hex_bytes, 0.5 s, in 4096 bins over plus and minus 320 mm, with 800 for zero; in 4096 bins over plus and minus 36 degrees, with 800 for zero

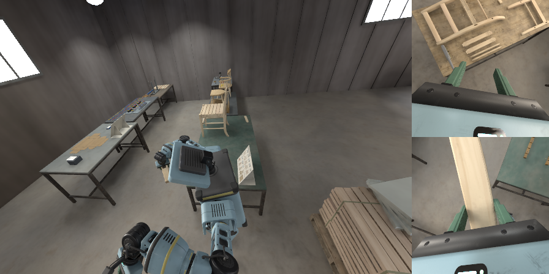R -490 962 975, -16 92 35, 91 0 41, 56. L -396 730 153, -41 82 -41, -70 0 71, 63. Base. Camera 2104, -7 57 82, 99 12 0

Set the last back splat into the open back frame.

80080080080080080093B8008008008008008006D57807D8866
